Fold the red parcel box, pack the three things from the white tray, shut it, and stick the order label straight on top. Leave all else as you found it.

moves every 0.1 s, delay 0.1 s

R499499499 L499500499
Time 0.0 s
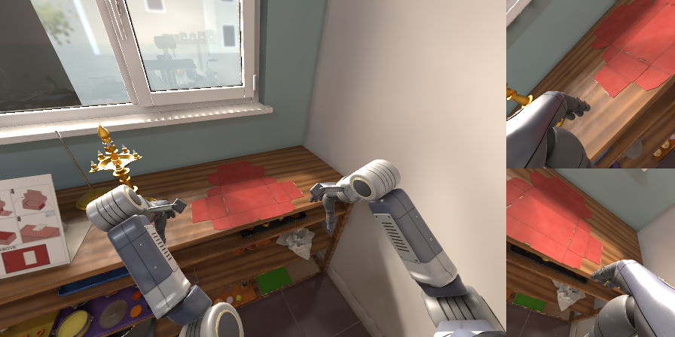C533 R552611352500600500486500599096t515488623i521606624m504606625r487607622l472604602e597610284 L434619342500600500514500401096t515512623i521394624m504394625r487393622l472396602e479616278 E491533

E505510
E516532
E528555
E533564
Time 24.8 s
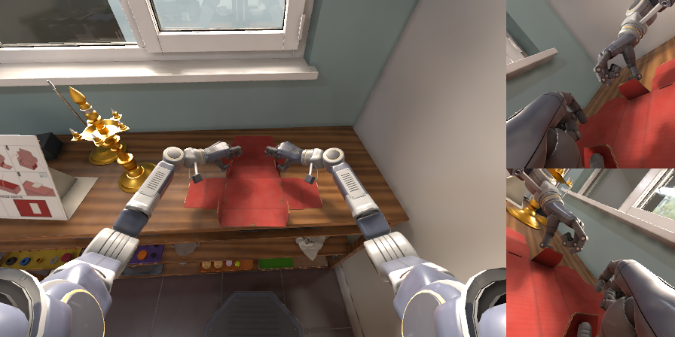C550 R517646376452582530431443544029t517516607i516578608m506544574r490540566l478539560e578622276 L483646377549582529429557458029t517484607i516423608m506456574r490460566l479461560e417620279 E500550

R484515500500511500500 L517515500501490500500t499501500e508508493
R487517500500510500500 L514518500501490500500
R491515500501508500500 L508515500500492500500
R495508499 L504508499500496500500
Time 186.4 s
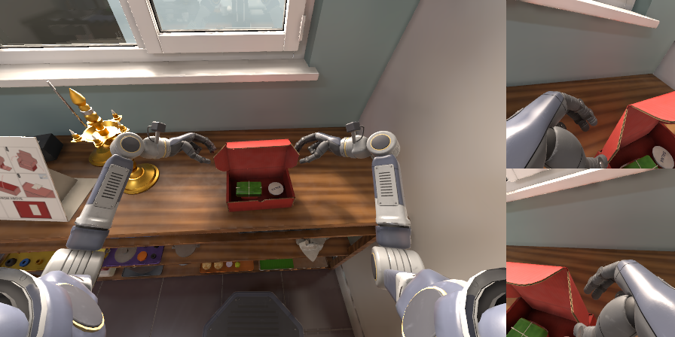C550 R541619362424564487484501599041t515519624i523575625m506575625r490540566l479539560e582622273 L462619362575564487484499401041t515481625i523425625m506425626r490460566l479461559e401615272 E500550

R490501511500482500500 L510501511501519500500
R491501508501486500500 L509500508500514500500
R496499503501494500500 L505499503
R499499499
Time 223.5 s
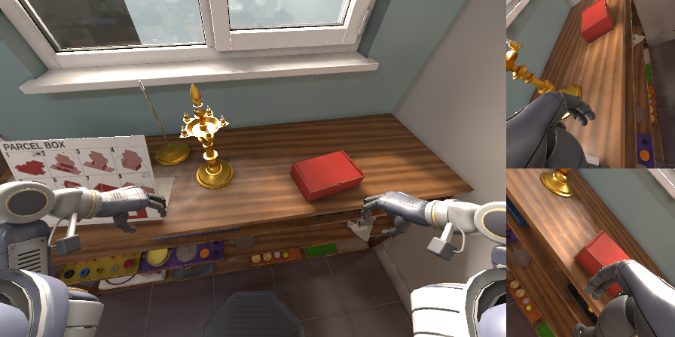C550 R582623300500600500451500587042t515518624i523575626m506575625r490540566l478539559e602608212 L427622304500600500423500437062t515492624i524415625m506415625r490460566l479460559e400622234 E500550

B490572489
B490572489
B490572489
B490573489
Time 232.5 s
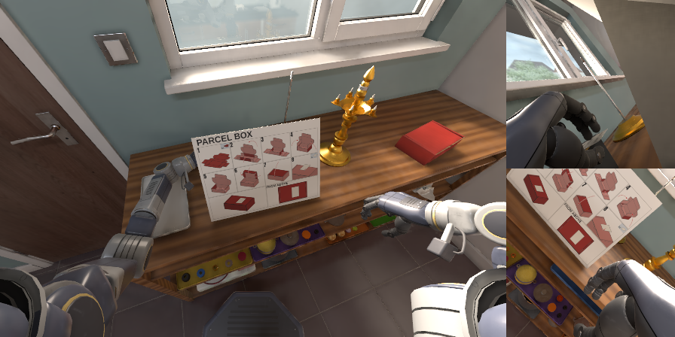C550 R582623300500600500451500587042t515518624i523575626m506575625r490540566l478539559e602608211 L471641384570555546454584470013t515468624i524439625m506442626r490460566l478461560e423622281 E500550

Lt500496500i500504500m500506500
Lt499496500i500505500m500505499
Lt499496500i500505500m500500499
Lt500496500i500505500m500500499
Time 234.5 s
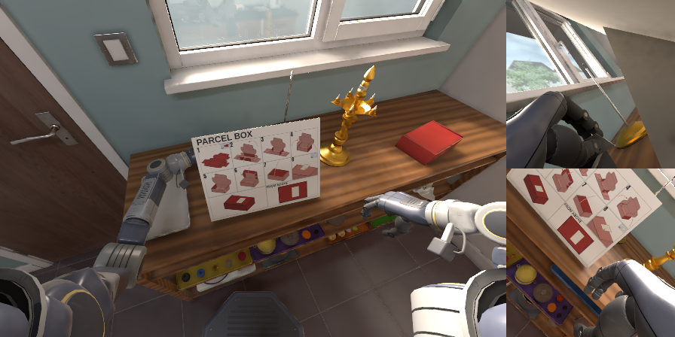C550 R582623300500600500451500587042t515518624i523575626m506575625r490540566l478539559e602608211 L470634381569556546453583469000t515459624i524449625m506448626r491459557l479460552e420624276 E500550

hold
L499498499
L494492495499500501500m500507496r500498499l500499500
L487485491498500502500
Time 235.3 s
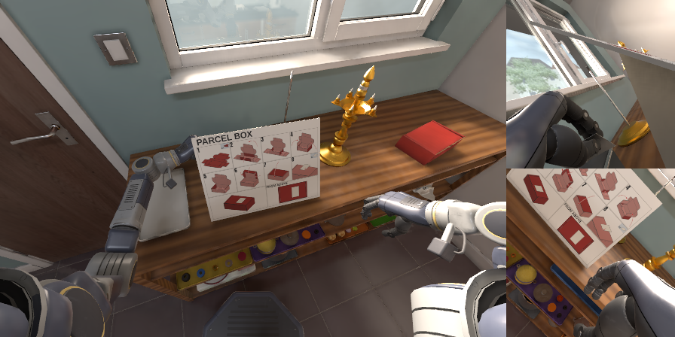C550 R582623300500600500451500587042t515518624i523575626m506575625r490540566l478539559e602608211 L459627374566560545450580467000t515459624i524449625m507448625r490457556l478458551e415626268 E500550

L460490467498501503500e487501478
L460491466498501503500e489501479
L462492465498502503500
L464493463498503503500
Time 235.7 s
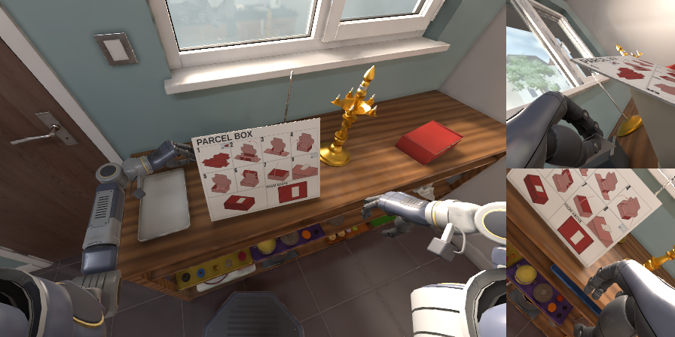C550 R582623300500600500451500587042t515518624i523575626m506575625r490540566l478539559e602608211 L442623359564564542446577465000t515459624i524449625m507448625r490457556l478458551e410626258 E500550

L468494460498503502500
L476493456498503502500
L491493452498503502500e509507475
L506495450498503502500e519511473
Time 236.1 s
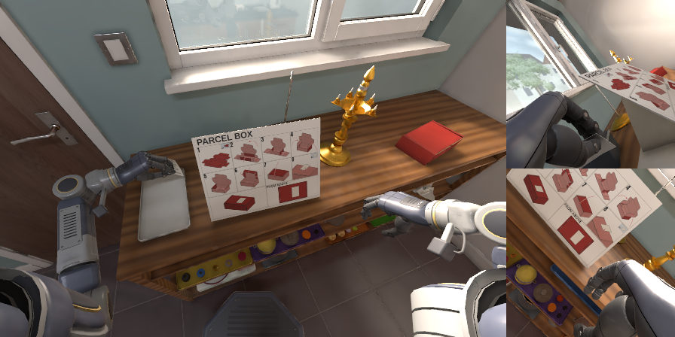C550 R582623300500600500451500587042t515518624i523575626m506575625r490540566l478539559e602608211 L429621341562568539442573464000t515459624i524449625m507448625r490457556l478458551e412629248 E500550

L517495451499503502500
L524495453
L531496457499502501500
L537496462
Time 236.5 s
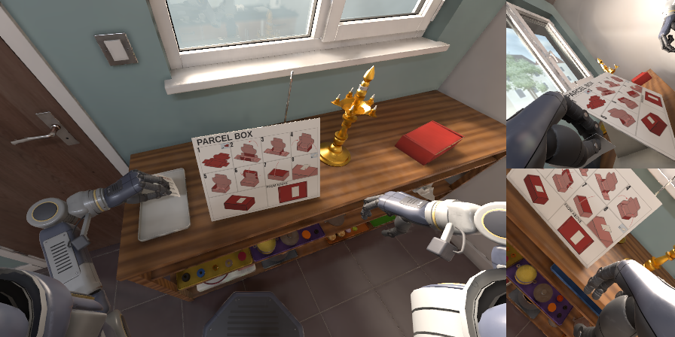C550 R582623300500600500451500587042t515518624i523575626m506575625r490540566l478539559e602608212 L437619320561570537440571465000t515459624i524449625m507448625r490457556l478458551e430635239 E500550

L542496468
L546497474
L548498478e564494498
L545498480e553490488
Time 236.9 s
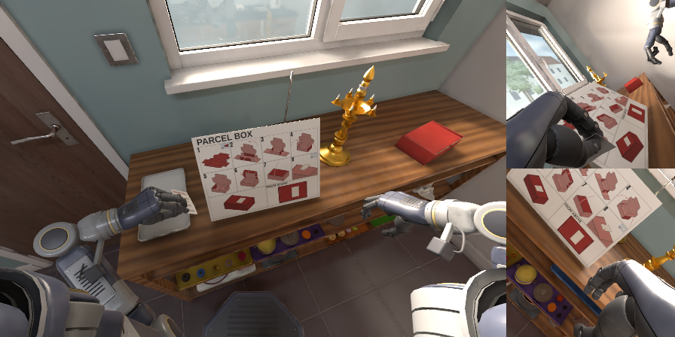C550 R582623300500600500451500587042t515518624i523575626m506575625r490540566l478539559e602608212 L456617307561570536439571465000t515459624i524449625m507448625r490457556l478458551e459636239 E500550

L528499486e530492488
Le508497496
L499500499
hold
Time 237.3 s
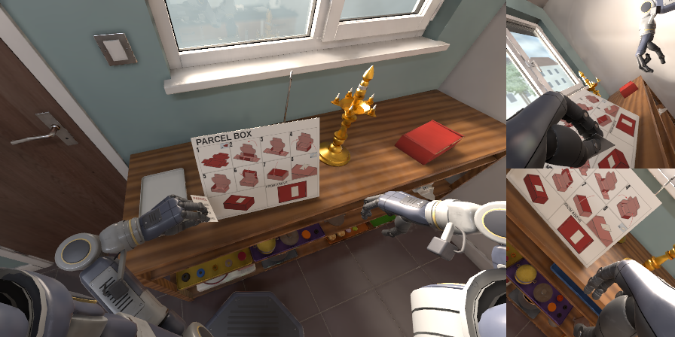C550 R581623300500600500451500587042t515518624i523575626m506575625r490540566l478539559e602608212 L465617303561571535439571465000t515459624i524449625m507448625r490457556l478458551e467633235 E500550

L499500500500501500500
B500498500
B501494501
B501490502
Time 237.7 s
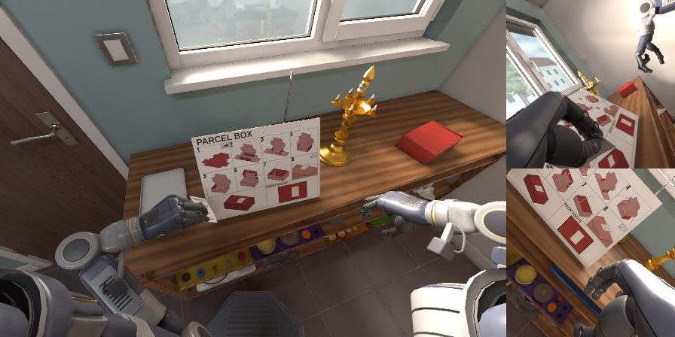C550 R582622300500600500451500587042t515518624i523575626m506575625r490540566l478539559e603608212 L466617303562571535438571466000t515459624i524449625m507448625r490457556l478458551e467634236 E500550

B502486503
B502482503
B503477504
B503473505
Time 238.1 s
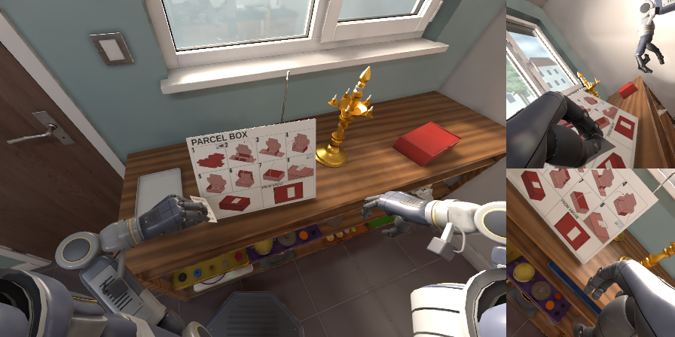C550 R582622300500600500451500587042t515518624i523575626m506575625r490540566l478539559e602608212 L466617303562571535438571466000t515459624i524449625m507448625r490457556l478458551e467634235 E500550

Lt503488495i498506497 B504470506
B504467506
B505463506
B505459507
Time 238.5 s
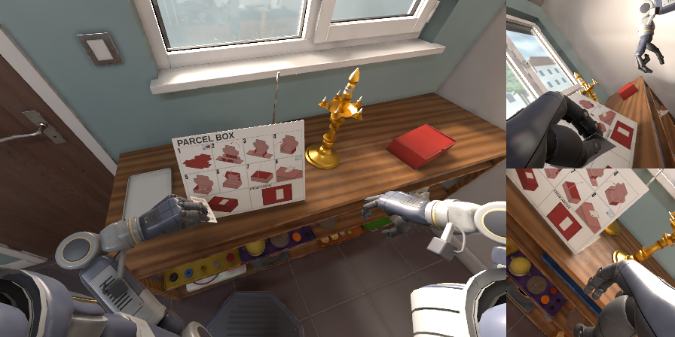C550 R582623300500600500451500587042t515518624i523575626m506575625r490540566l478539559e602608212 L466617303562571535438571466000t515459624i524448625m507448625r490457556l478458551e467634235 E500550

B505456508
B506453509
B507450509
B507447510
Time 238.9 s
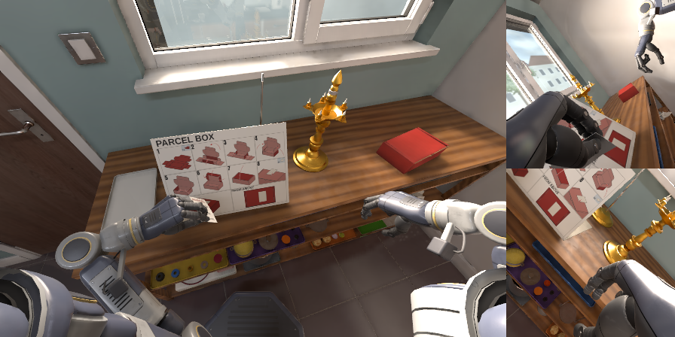C550 R582623300500600500451500587042t515518624i523575626m506575625r490540566l478539559e602608212 L466617303562571535438571466000t515459624i524448625m507448625r490457556l478458551e467634236 E500550

B507445510
B507443511
B508440511
B508438511
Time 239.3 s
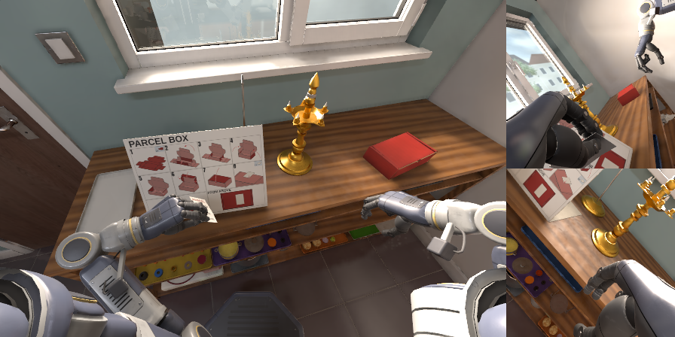C550 R582623300500600500451500587042t515518624i523575626m506575625r490540566l478539559e602608212 L466617303562571535438571466000t515459624i524448625m507448625r490457556l478458551e466634235 E500550

B508436512
B508435512
B509434512
B509433512
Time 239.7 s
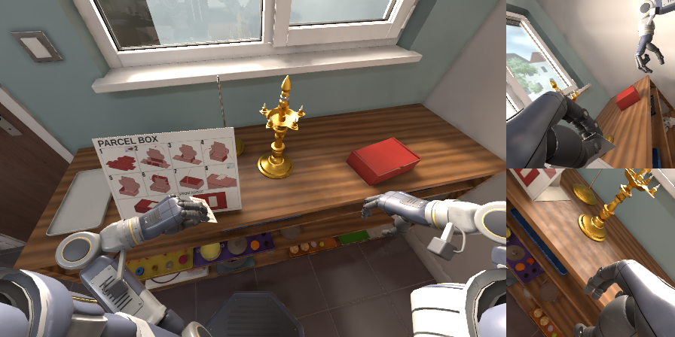C550 R582623300500600500451500587042t515518624i523575626m506575625r490540566l478539559e606608213 L465617303562571535438571466000t515459624i524448625m507448625r490457556l478458551e470634236 E500550

B509431513
L500500499 B509431513
B509431513
B509431513
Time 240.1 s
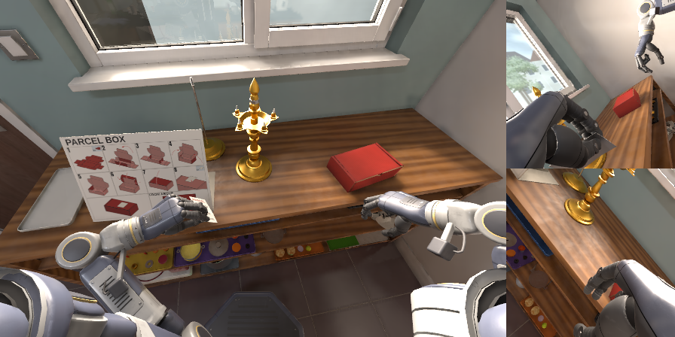C550 R582623300500600500451500587042t515518624i523575626m506575625r490540566l478539559e602608212 L466617303562571535438571466000t515459624i524448625m507448625r490457556l478458551e466634235 E500550

B509430513
B509431512
B509432512
B509433512
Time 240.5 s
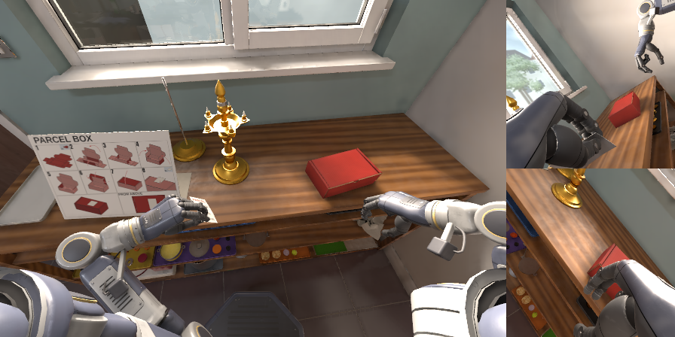C550 R581623300500600500451500587042t515518624i523575626m506575625r490540566l478539559e606608213 L466617303562571535438571466000t515459624i524448625m507448625r490457556l478458551e470634236 E500550

B508434512
B508435512
Lt501488496i499506498m498507496 B508437512
B508439512
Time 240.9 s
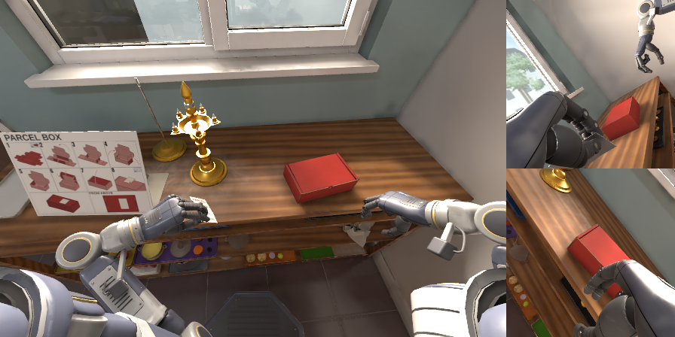C550 R582623300500600500451500587042t515518624i523575626m506575625r490540566l478539559e605608213 L466617303562571535438571466000t515459624i524448625m507448625r490457556l478458551e470634236 E500550

B508441511
B508443510
B507446510
B506448510
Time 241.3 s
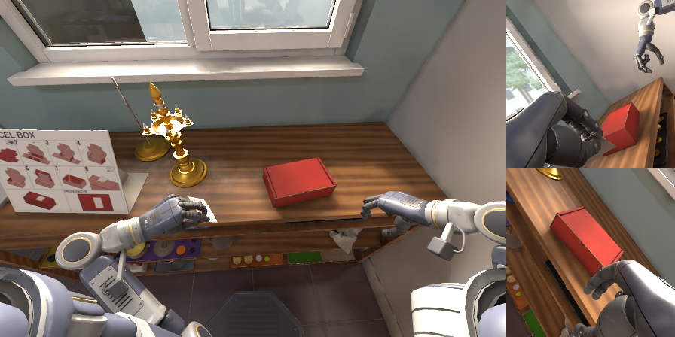C550 R581623300500600500451500587042t515518624i523575626m506575625r490540566l478539559e605608212 L465617303562571535438571466000t515459624i524448625m505448625r490457556l478458551e469634236 E500550

B506451509
B506454508
B505458508
B505461507
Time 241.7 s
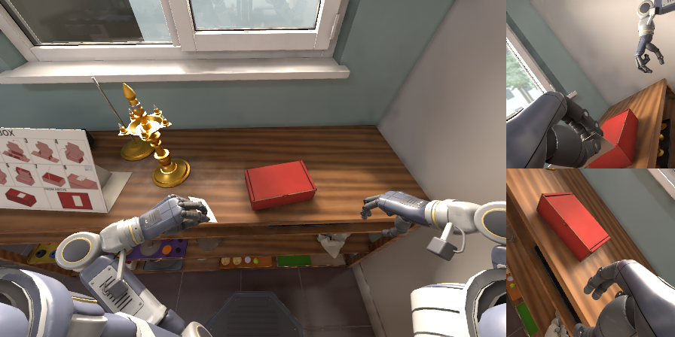C550 R581623300500600500451500587042t515518624i523575626m506575625r490540566l478539559e604608212 L465617303562571535438571466000t515459624i524448625m505448625r490457556l478458551e468634236 E500550

B505464506
B504467506
B503471506
B503476505
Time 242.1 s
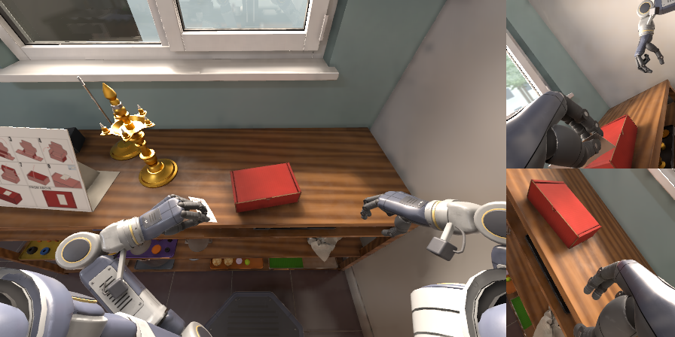C550 R581623300500600500451500587042t515518624i523575626m506575625r490540566l478539559e602608212 L465617303562571535438571466000t515459624i524448625m505448625r490457556l478458551e466634235 E500550

B503480503
B502483503
B501487503
B501492502
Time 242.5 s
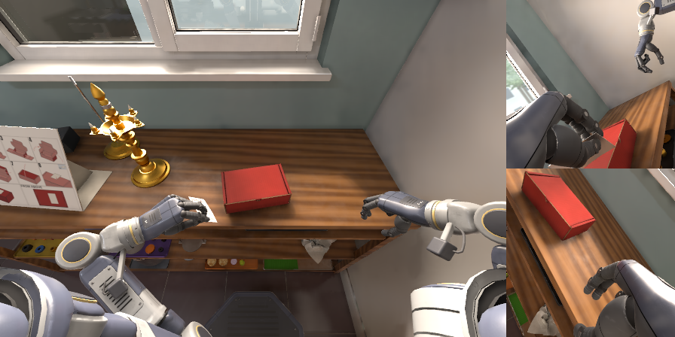C550 R581623300500600500451500587042t515518624i523575626m506575625r490540566l478539559e602608212 L465617303562571535438571465000t515459624i524448625m505448625r490457556l478458551e467634235 E500550

B501496500
hold
hold
hold
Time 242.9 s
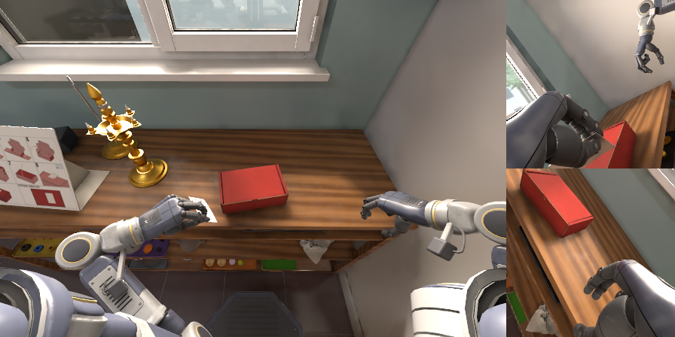C550 R581623300500600500451500587042t515518624i523575626m506575625r490540566l478539559e602608212 L465617303562571535438571466000t515459624i524448625m505448625r490457556l478458551e466634235 E500550

Li498507497m501506497
hold
hold
hold
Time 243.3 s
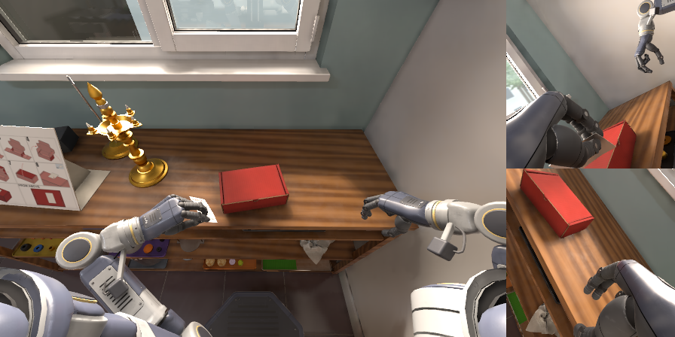C550 R582623300500600500451500587042t515518624i523575626m506575625r490540566l478539559e602608212 L466617303562571535438571466000t515459624i524449625m507448625r490457556l478458551e466634235 E500550

R483500504506500504500t500504500i500495499m500496500 L506501508501502498500
R468500510513499508500t500511500i500487499m500488500 L514502517501504495500
R463499512515499509500t500511500i500488500m500488500 L516503520501505494500
R463499512515500509500t500510500i500489500m500488500 L515502521502505495500
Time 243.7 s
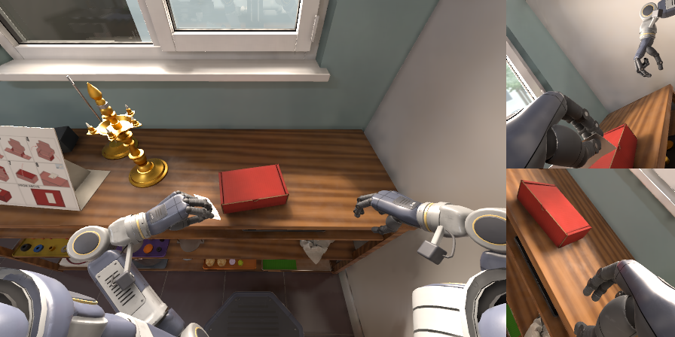C550 R574623303494599510450489586032t515523624i523569625m506570625r490540566l478539559e596613211 L469617307565568533440573468000t515459624i524449625m507448625r490457556l478458551e464634235 E500550

R463500512515500509500t500509500i500496500m500495500 L516502521502505495500
R463500512516499509500t500503500i500496500m500496500 L516502520501505494500
R463500512516499509500t500503500 L516502520501504494500
R463500512515499509500t500503499i500498499m500497499 L516502520502504495500
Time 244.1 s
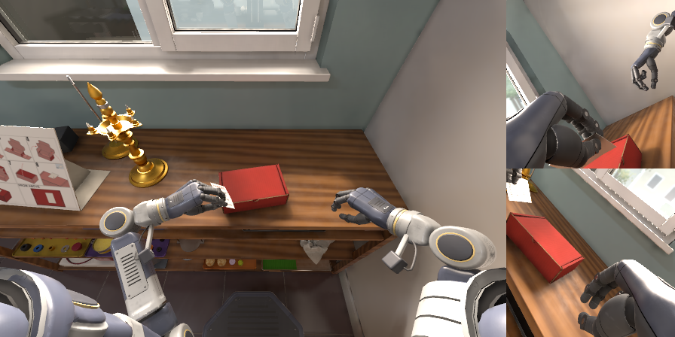C550 R558623310481593532453462580010t515534624i523559625m506559625r490540566l478539559e577624208 L477618316573562528443578474000t515459624i524449625m507448625r490457556l478458551e455636235 E500550

R463500513515498509500t501512496i499494498m500494497r500500498l500500498e489495485 L517502520502504495500
R463501515514497510500t500502500i500499500m500499500r499500500l501500500e497496492 L517502521502504494500
R465502519512493509500t501506498i500497499m500497499r500500499l501500499 L517503521502505494500
R468502524510489507500t501510496i499495498m500495498r500500497l500500497 L517503521501505494500
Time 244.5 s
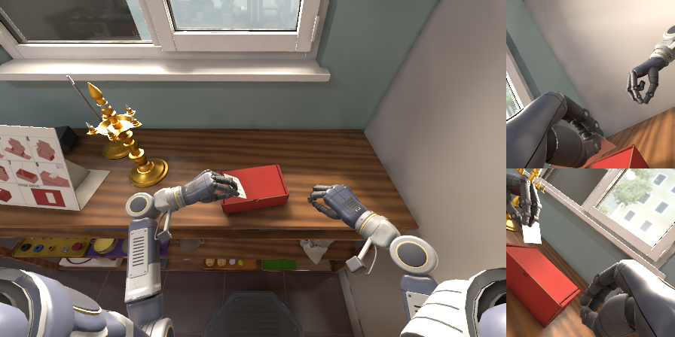C550 R539622319466578553458437565000t515540623i523555625m506555624r490540565l479539559e569625205 L486619326581555523449584480000t515459624i524449625m507448625r490457556l478458551e437637242 E500550

R473502528506485505500t499495502i501503501m500503501r500500501l500500501 L517502521501504494500
R480501528503483503500t499492503l500500502 L516502521502504495500
R485500524502484502500r500500502l500500502 L515502519502504495500
R487501520501486502500r500500501l500500501 L513502516501503495500e485492524
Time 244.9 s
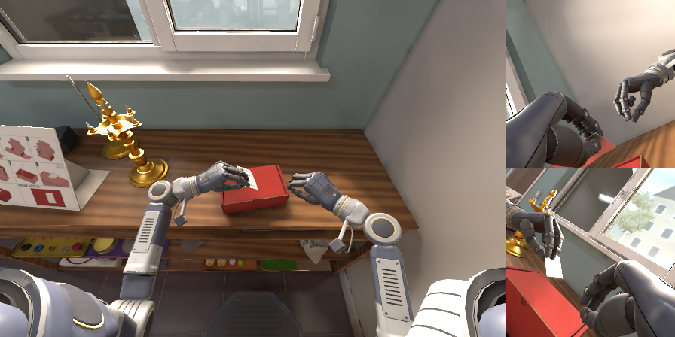C550 R528623331449570550450429549005t515537624i524557625m506557625r490540565l479539559e556636229 L494621335586548517454588486000t515459624i524449625m507448625r490457556l478458551e427634253 E500550

R487501520500486501500 L512505514501502496500
R486500523500484501500e447491572 L512511513501503497500
R487499526500483501500 L509518510501502497500
R488498528500483500500 L505523505
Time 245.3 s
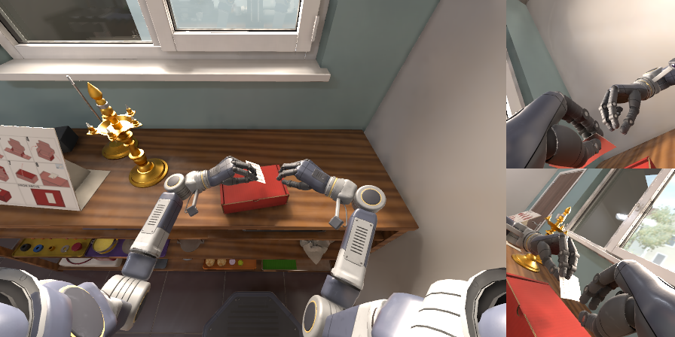C550 R523623340438568539443427537007t515536624i524558625m506558625r490540566l478539560e537635251 L500623341589543513458590488000t515459624i524449625m507448625r490457556l478458551e424631261 E500550

R486498527501482500500 L502520500
R486498526501482501500 L500510498
R486499526501483501500 L500502498
R486499527501483500500
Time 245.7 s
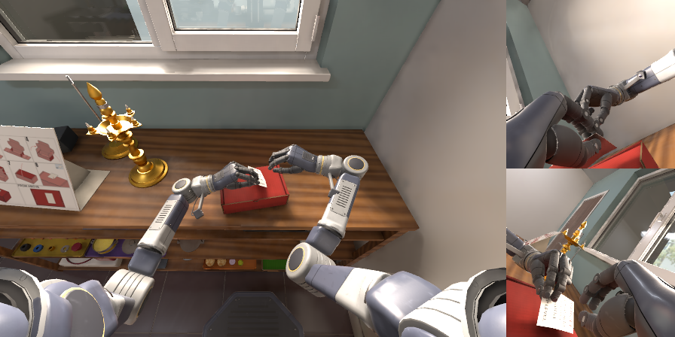C550 R515623353428567519435426517007t515536624i524558625m506558625r490540566l478539560e534623281 L501631342590542513460591489000t515459624i524449625m507448625r490457556l478458551e426632262 E500550

R489499522500486500500
R495499510
R498500500
hold
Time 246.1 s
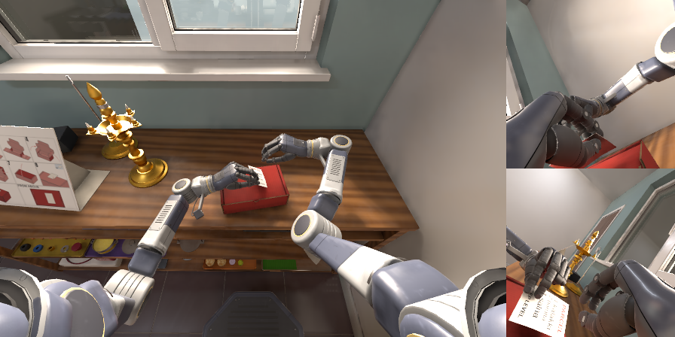C550 R512623360426567507433426507007t515536624i524558625m506558625r490540566l478539560e537616290 L501631342590542513459591489000t515459624i524449625m507448625r490457556l478458551e426632261 E500550

R500499498
hold
hold
L501500500
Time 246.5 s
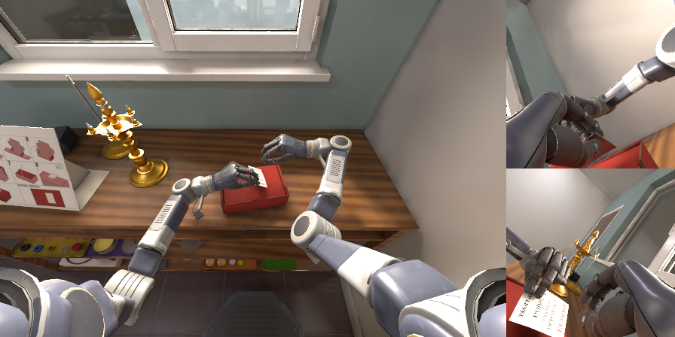C550 R512623360426567507433426507007t515536624i524558625m506558625r490540566l478539560e537617290 L501631342590542513459591489000t515459624i524449625m507448625r490457556l478458551e426632261 E500550

Lt502488496i498506498m499507496
L500499499
hold
hold
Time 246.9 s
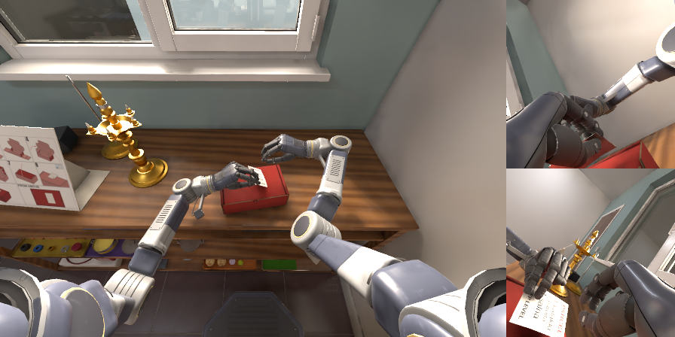C550 R512623360426567507433426507007t515536624i524558625m506558625r490540566l478539560e537617290 L501631342590542513459591489000t515459624i524448626m507448625r490457556l478458551e426632262 E500550

R496505499 L503506500505504502500
R493511498 L505511501509507503500
R492513498 L504510500507505502500
R492513497 L501507499
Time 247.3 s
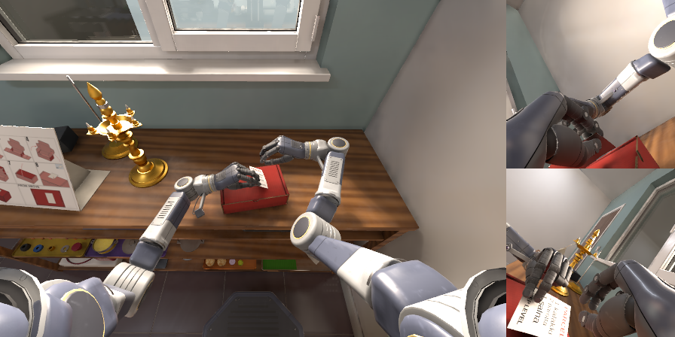C550 R510626360426567507433426507007t515536624i524558625m506558625r490540566l478539560e536618288 L502635342590543511457590499000t515459624i524448626m507448625r490457556l478458551e425630267 E500550

R492512497 L500503498
R493511497
R496506498
hold
